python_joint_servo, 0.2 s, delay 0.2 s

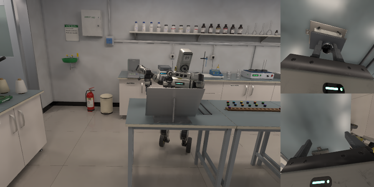R joints 138 53 -125 100 -63 92 108, 422 -282 107, 0 0 -100, -93 -36 0, 110. L joints 114 1 -91 69 117 -98 -89, 422 -61 119, -8 -3 -100, -36 93 0, 33. Torso joints 229. Base. Camera 2043 230 605, -90 -32 -29, -35 94 3
right.servo_j([2.414, 0.921, -2.177, 1.751, -1.091, 1.599, 1.891])
right.gripper.move(0.110)
left.servo_j([1.987, 0.009, -1.591, 1.208, 2.047, -1.702, -1.545])
left.gripper.move(0.033)
torso.move(0.229)
base.move(0.000, 0.000, 0.000)

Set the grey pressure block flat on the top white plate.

right.servo_j([2.414, 0.922, -2.177, 1.754, -1.092, 1.597, 1.892])
left.servo_j([1.966, 0.014, -1.603, 1.216, 2.053, -1.685, -1.551])
left.gripper.move(0.020)
